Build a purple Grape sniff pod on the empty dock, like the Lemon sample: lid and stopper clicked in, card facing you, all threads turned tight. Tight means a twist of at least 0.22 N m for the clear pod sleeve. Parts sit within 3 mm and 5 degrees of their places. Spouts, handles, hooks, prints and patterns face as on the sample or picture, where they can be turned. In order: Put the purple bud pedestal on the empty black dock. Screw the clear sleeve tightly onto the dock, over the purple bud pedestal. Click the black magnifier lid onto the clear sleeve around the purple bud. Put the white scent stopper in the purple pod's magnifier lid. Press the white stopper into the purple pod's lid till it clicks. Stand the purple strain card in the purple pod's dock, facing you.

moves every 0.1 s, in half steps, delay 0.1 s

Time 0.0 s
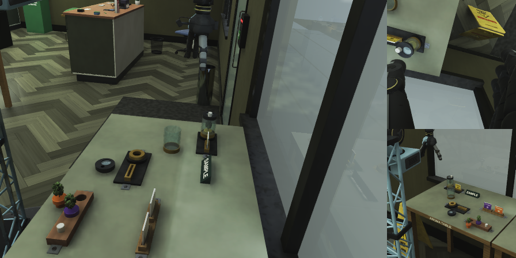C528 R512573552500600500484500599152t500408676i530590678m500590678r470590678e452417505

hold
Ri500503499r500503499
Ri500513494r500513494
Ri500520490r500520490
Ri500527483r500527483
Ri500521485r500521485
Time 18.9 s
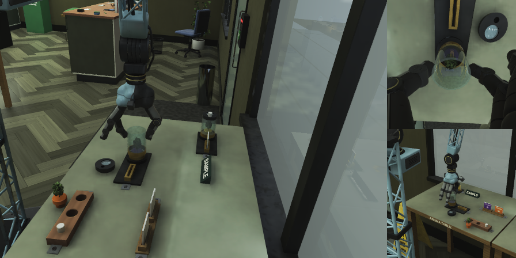C528 R463616465500600500400500503056t500459675i530599675m500538678r470599675e454434441

R502512499
R500508500
R500498500
R498500501
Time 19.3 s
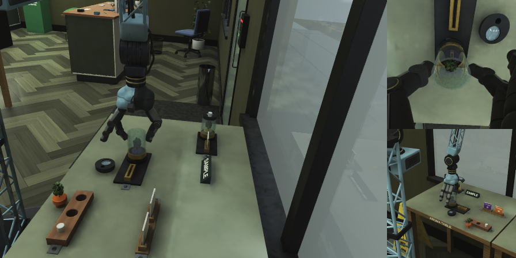C528 R464618464500600500400500503056t500459675i530599675m500538678r470599675e455436440

hold
hold
hold
hold
R499500503500544500500
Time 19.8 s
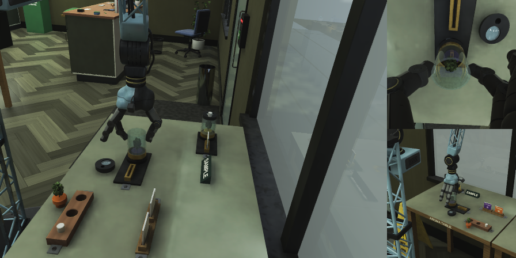C528 R464618464500600500400500503056t500459675i530599675m500538678r470599675e455436440

R499500503500588500500
R498500501502606499500
R498500501502604499500e462536407
R499500503500602500500
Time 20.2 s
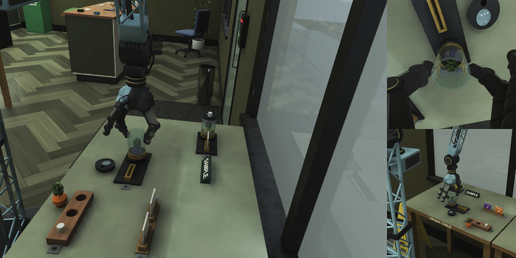C528 R464618464500600500413500550056t500459675i530599675m500538678r470599675e451439429

R498500501500600500500e467536427
R500500500502596499500
R500500500502594499500
R500500500500594500500e470536446
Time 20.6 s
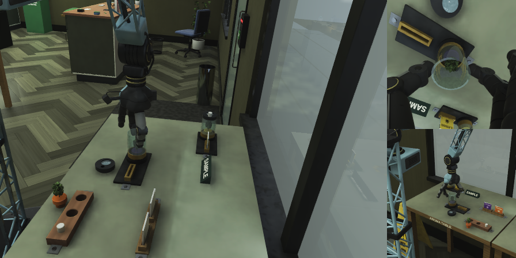C528 R464618465500600500467500594056t500459675i530599675m500538678r470599675e444446414

R500500500500592500500
R500500500500592500500e467538449
R500500500500592500500
R498500501500592500500
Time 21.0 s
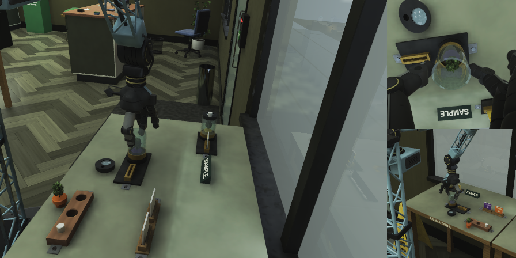C528 R464618465500600500533500594056t500459675i530599675m500538678r470599675e438454404

R499500498500592500500e470540459
R497500499500592500500
R497500499502592499500
R497502499500590500500e471540465
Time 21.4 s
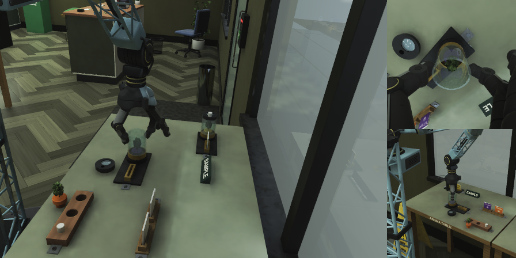C528 R464618465500600500585500553056t500460675i530599675m500539678r470599675e432462395

R500500500500590500500
R497500499500592500500e471542470
R497502499500592500500
R497500499501592502500e467546470
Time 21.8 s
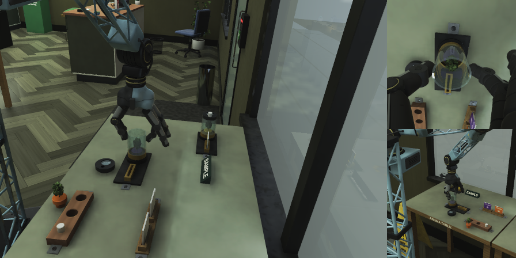C528 R464618465501600500599499490056t500460675i530599675m500539678r470599675e426470389

R497500499501592502500
R497500499500592500500e469546475
R497500499500590500500
R497502499501590502500e465550475
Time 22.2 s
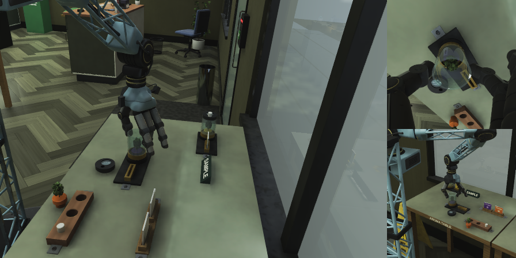C528 R464618465501600500572499430056t500460675i530599675m500539678r470599675e420479383

R497502499501592502500
R496500500500592500500e465552480
R496502500500592500500
R496502500502590499500e463558485
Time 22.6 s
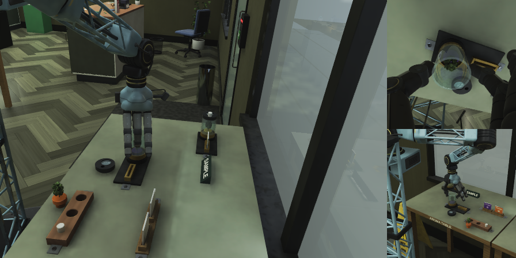C528 R464618465501600500513499401056t500460676i530599675m500539678r470599675e414490379

R496502502503570501500e448580482
R496502502503540501500e434608484
R495502503500522500500e426624491
R495502503500516500500e427626501
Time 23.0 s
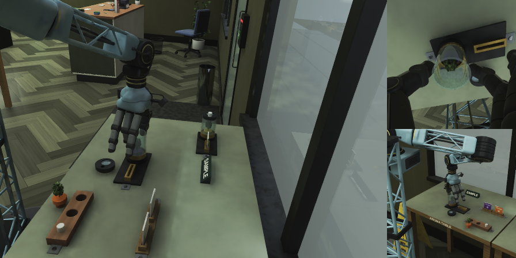C528 R464618464500600500464500407056t500460676i530599675m500538678r470599675e403506376

R496500502500514500500e435612508
hold
hold
hold
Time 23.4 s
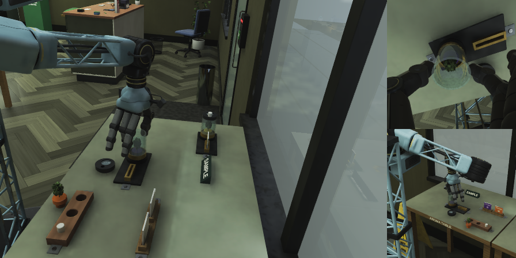C528 R464618464500600500455500411056t500459676i530599675m500538678r470599675e392526377

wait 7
Rt500514497m500478494
Rt500504499m500493499
Rt500499500m500500501
Rm500501500
R496500502
Rt500499500m500501500
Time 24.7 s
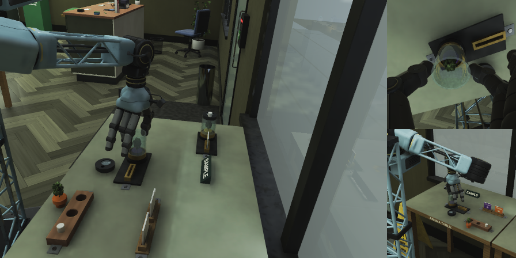C528 R464618464501600500455500411060t500457676i530599675m500540679r470599675e392526376

R498500501500492500500t500497500m500503500
R498500501500462500500t500494500i500509494m500506500r500509494e511478495
R498500501500426500500t500494500i500514491r500514491e523454493
R501498502500408500500t500497500i500516490r500516490
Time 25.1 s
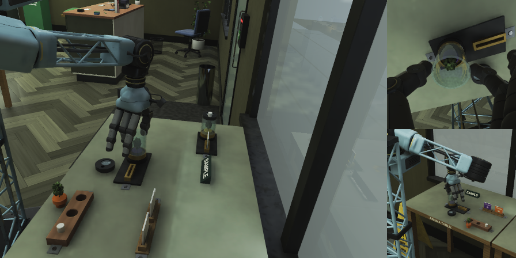C528 R463618464500600500465500406065t500454676i530601674m500543678r470601674e393524376

R503498501500406500500i500516489r500516489e536436495
R500500500500408500500i500511491r500511491
R499500498500410500500e532444502
R500498500500410500500i500505496r500505496e530444502
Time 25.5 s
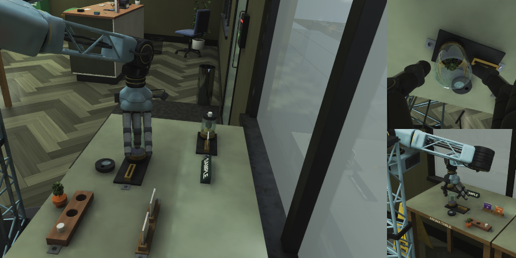C528 R463618465501600500530500405071t500451676i530620661m500546678r470620661e400511375

R499500503500408500500i500503497
R500498500500408500500i500505496e532440506
R500498500500408500500e532448511
R499498498500410500500e527450509
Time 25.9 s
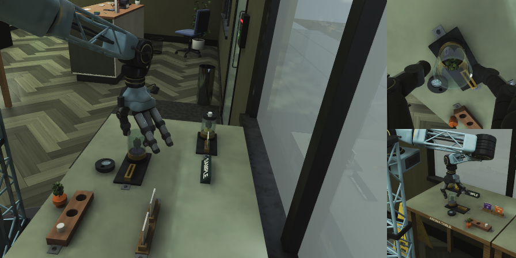C528 R463618465501600500583499444071t500451676i530623659m500546678r470624658e407499376

R500500500500410500500e531448513
R502500499500410500500e530450514
R500500500498408501500e531454516
R500498500498408501500
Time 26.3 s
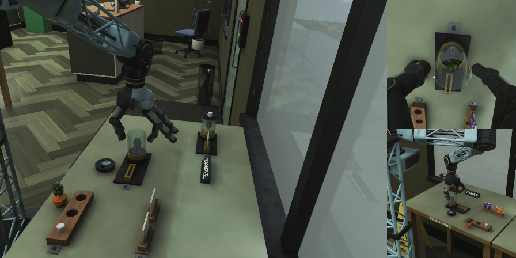C528 R464618465501600500600499507071t500451676i530625657m500546678r470625657e414488379

R500498500500410500500e531450520
R502498499500410500500e529452521
R500500500500410500500
R498500501500408500500e532454528
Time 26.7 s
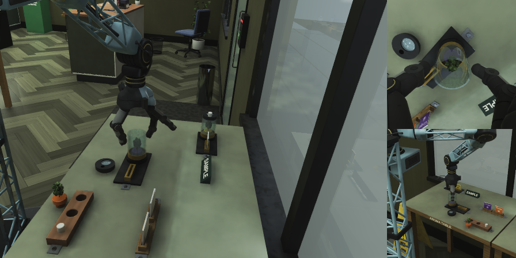C528 R464618465501600500574499567071t500451676i530625657m500546678r470625657e420478383

R500500500498408501500e529458526
R500500500498410501500
R500500500500410500500e529460530
R501498502500408500500e525462528
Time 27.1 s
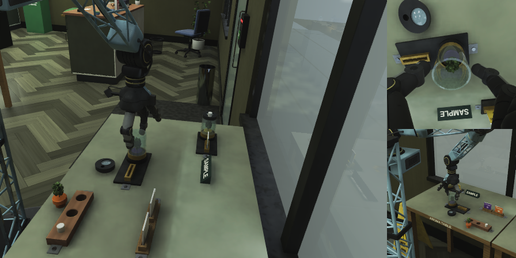C528 R463618465501600500517500599071t500451676i530625657m500546678r470625657e427469389

R500498500500408500500
R500498500500410500500e531458538
R500500500498410501500e531464538
R500500500498408501500
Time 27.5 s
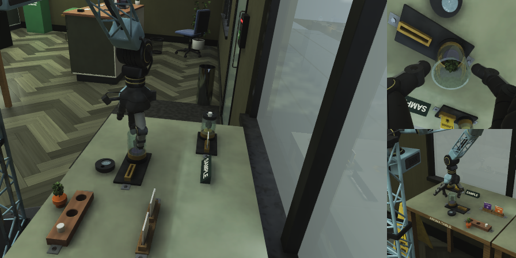C528 R464618465501600501452500588071t500451676i530625657m500546678r470625657e433460396

R502500499500408500500e526466538
R500500500500410500500
R500500500499410498500e525468541
R500498500499408498500e527468545
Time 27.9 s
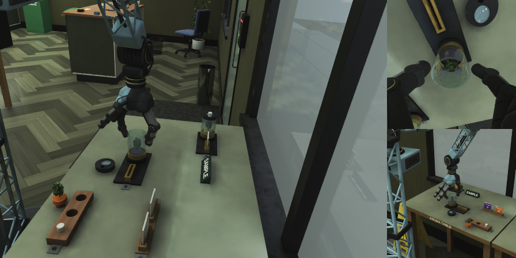C528 R464618465500600500408500540071t500451676i530625657m500546678r470625657e439453405

R500500500500408500500e526468547
R500500500498408501500
R500500500498408501500e529470557
R499498503500418500500
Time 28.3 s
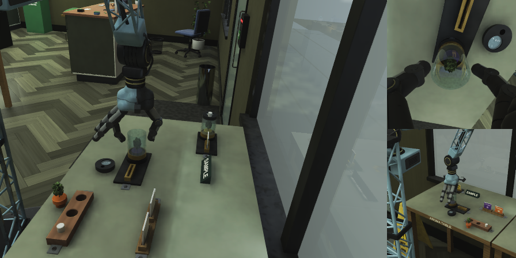C528 R464618464501600500403501474071t500451676i530625657m500546678r470625657e445446415

R500498500500452500500
R500498500500484500500
R500500500
hold
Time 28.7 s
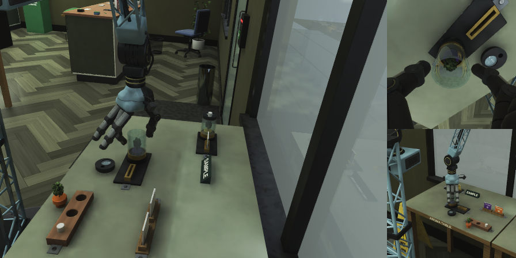C528 R464618465501600500421501439071t500451676i530625657m500546678r470625657e448442422

Rt500502500m500497500
R500502500t500505500m500495500
Rm500495500
Rt500505500m500495500
Rt500505500m500495500
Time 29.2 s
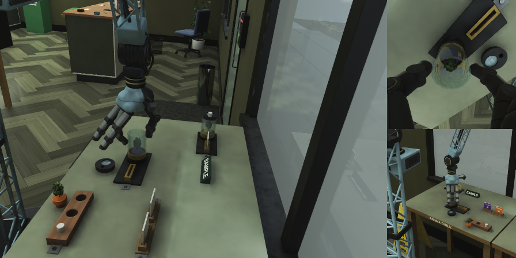C528 R464618465501600500420501440062t500456676i530625657m500541678r470625657e448443422

Rt500505500m500495500
Rt500501500m500498500
R500500500500510500500t500508499i500497503m500487497r500497502
R498500501500546500500t500515497i500493506m500476494r500494505e485518467
R498500501500578500500t500520495i500493506m500469490r500493506
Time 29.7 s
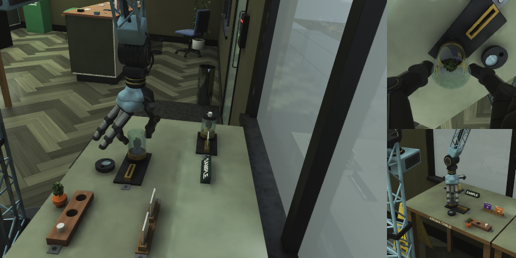C528 R464618465500600500417500445057t500458676i530623658m500538678r470622659e448443422

R499500498500592500500i500492506m500470491r500492506e469534439
R500500500500594500500t500521495i500492506m500469491r500492506
R500500500500594500500i500492506r500492506e471534447
R499500498502592499500i500492505r500492505
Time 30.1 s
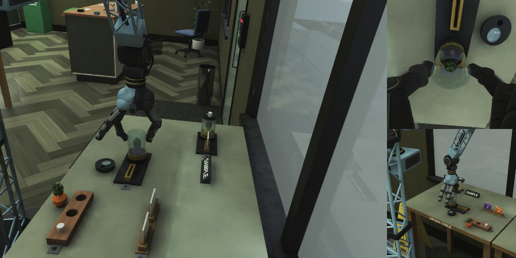C528 R464619465500600500400501507055t500459676i530613666m500537678r470613666e443449411

R499500498502592499500i500492505r500492505e468536451
R497500499500592500500i500493504r500492505
R497500499501592502500i500493504r500492505e469538457
R497500499501590502500
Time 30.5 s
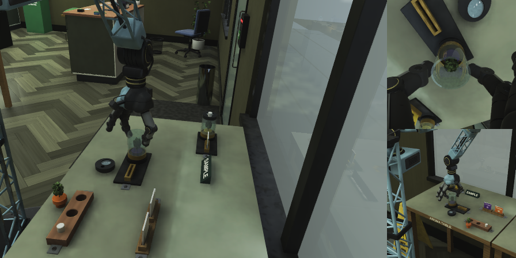C528 R464619465501600500426501568055t500459676i530604672m500537678r470604672e437457401

R497500499502590499500i500495502e468538460
R497500499500592500500e465544457
R497500499500592500500i500496501m500469490
R497500499500592500500i500496502e469542466
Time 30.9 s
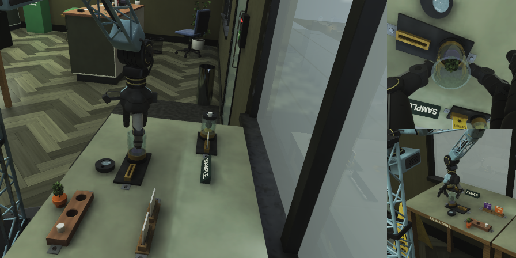C528 R464619465500600500484500599055t500459676i530598675m500537678r470599675e431465393

R496500500502592499500
R496500500502592499500e465542466
R496500500501592502500e468548472
R496500500501592502500
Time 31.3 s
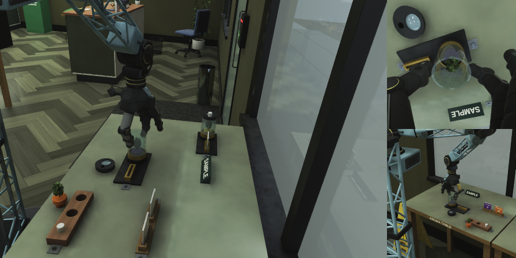C528 R464619464501600500549500587055t500460676i530595676m500538678r470599675e424474387

R496500502502590499500e468548476
R496500502502590499500e465548475
R496500502502592499500e464554478
R496500502500592500500
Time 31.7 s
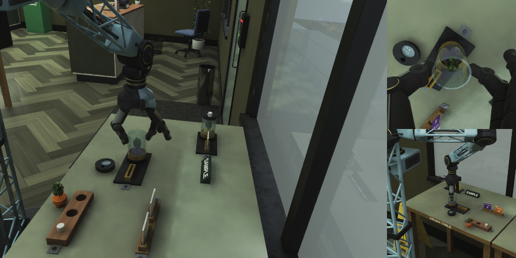C528 R464619464500600500592499539055t500460676i530594677m500538678r470599675e418483381

R496500502500592500500e467554483
R496500502500590500500
R496500502502590499500e463556485
R497500504502592499500e462560488
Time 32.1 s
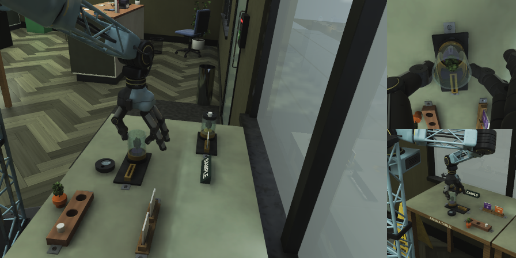C528 R464619464500600500596500474055t500460676i530594677m500538678r470599675e411494378

R498500501500590500500
R498500501500562500500e478538496
R499500503500526500500
hold
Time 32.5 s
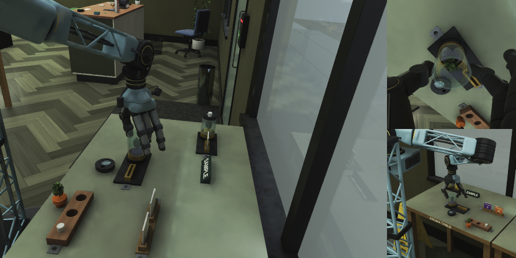C528 R464619464500600500570500428055t500460676i530594677m500538678r470599675e404504376

hold
R499498503t500512497m500480495
Rt500502500m500496500
R498498501t500499500m500500501
Rm500500499
Rt500499500m500500499
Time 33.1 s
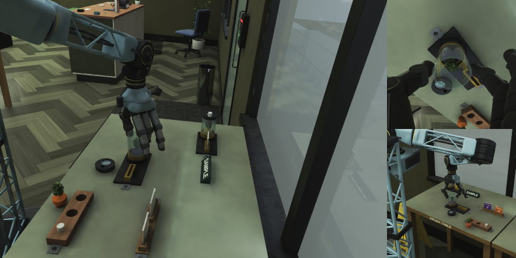C528 R464619465500600500570500428058t500459676i530594677m500540679r470599675e404505376

Rt500499500
R500498500500494500500t500496500m500502500
R500498500500462500500t500493500i500514493m500506500r500512493e513478503
R500500500500428500500t500494500i500519489m500506500r500515491
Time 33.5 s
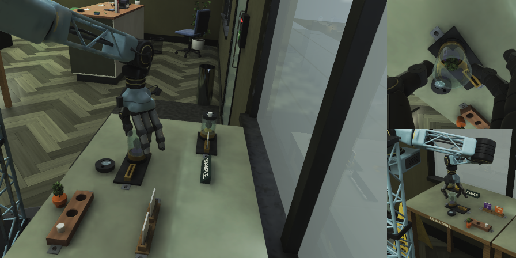C528 R463619465501600500573500431062t500457676i530595676m500542678r470599675e404504376

R500500500500412500500i500522486m500503500r500514491e535446511
R500498500500410500500i500515489r500510493e533446512
R500498500500408500500i500511491r500507494e532452515
R502498499500408500500i500507494r500506494
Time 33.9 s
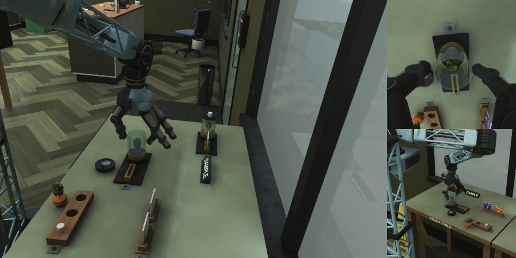C528 R463619465501600500599499488071t500452676i530619662m500546678r470617664e411494378

R500500500500408500500r500508493e531450516
R500500500500410500500r500510491
R498500501500410500500i500501499e531454520
R500498500500408500500r500505496e532452524
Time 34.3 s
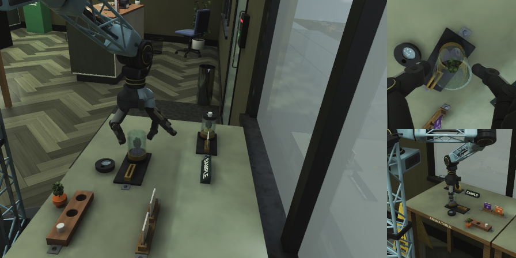C528 R463619465501600500586499552071t500452676i530624657m500546678r470621660e417484381

R500498500500408500500r500503497e531454525
R500500500500410500500r500503497e531454527
R500500500500410500500r500501499e530458528
R502498499499408498500e527458527
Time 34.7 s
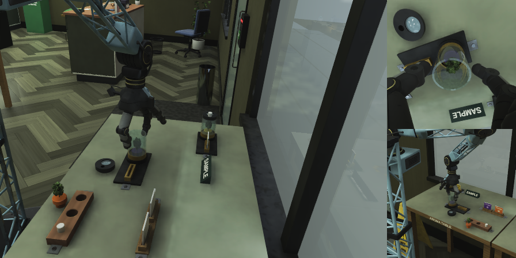C528 R463619465500600500535499594071t500452676i530624657m500546678r470624657e424474386

R500500500497408499500e528462528
R500498500498408501500
R500500500498410501500e532460536
R500500500500410500500
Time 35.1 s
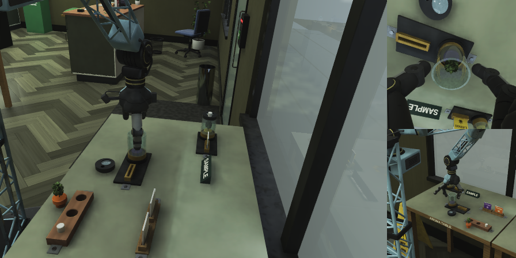C528 R464619465501600500469500595071t500452676i530624657m500546678r470625657e430465393

R500500500500408500500e526466534
R500498500500408500500
R500498500498410501500e527464540
R501500502498410501500
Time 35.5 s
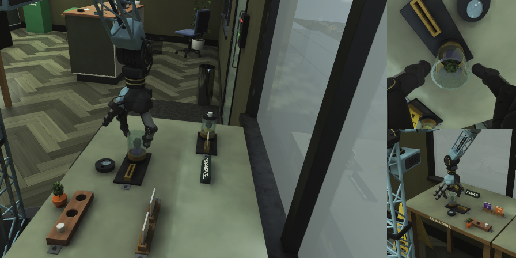C528 R464619465501600500417500556071t500452676i530624657m500546678r470625657e436457400

R500500500500408500500e530466545
R500500500500408500500
R500498500500416500500e524470544
R499500503500446500500
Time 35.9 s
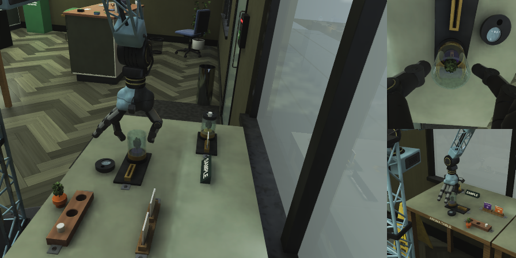C528 R464619465500600500400500493071t500452676i530624657m500546678r470625657e442449410

hold
R499500498
hold
Rt500502500m500498500
